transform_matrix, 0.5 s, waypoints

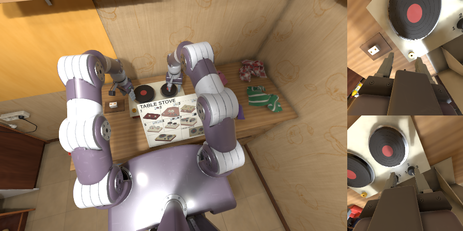R 544 -149 150, -1 0 -100, -33 -94 0, 50. L 547 135 167, 1 0 -100, -71 -70 -1, 60. Base. Camera 7 -15 824, 46 -11 -88, -23 -97 0
right matrix: 0.942 -0.334 -0.010 0.544 -0.334 -0.942 0.002 -0.149 -0.010 0.002 -1.000 0.150; gripper: 0.050
left matrix: 0.704 -0.710 0.012 0.547 -0.710 -0.704 -0.004 0.135 0.011 -0.006 -1.000 0.167; gripper: 0.060
base: 0.000 0.000 0.000

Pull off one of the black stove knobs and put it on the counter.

right matrix: 0.882 0.471 -0.012 0.527 0.471 -0.882 0.004 -0.153 -0.009 -0.009 -1.000 0.140
left matrix: 0.704 -0.710 0.012 0.547 -0.710 -0.704 -0.005 0.135 0.012 -0.005 -1.000 0.167
